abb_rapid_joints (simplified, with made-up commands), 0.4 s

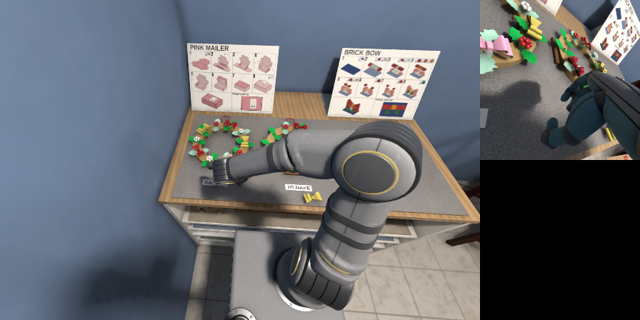R joints 21 20 71 132 -67 64 133, 353 157 915, 0 0 -100, 78 -63 0, 20, tips 14 17 90, 14 62 91, 5 37 62. Torso joints 542. Base. Camera 12 163 1504, 58 3 -81, 6 -100 0
MoveAbsJ [20.9,20.2,71.2,132.4,-67.2,64.1,132.5], v10, fine, tool0;
g_MoveTo 19.7;
Set_thumb [14.1,16.9,90.1];
Set_index [13.7,61.7,91.2];
Set_middle [5.4,36.8,62.4];
Set_torso [541.6];
Set_base [0.0,0.0,0.0];

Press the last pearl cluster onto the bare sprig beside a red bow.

MoveAbsJ [21.4,19.9,71.4,132.6,-67.1,63.8,132.4], v300, fine, tool0;
g_MoveTo 19.3;
Set_index [13.5,61.4,91.3];
Set_middle [5.4,36.8,61.8];
Set_base [0.9,96.2,0.0];
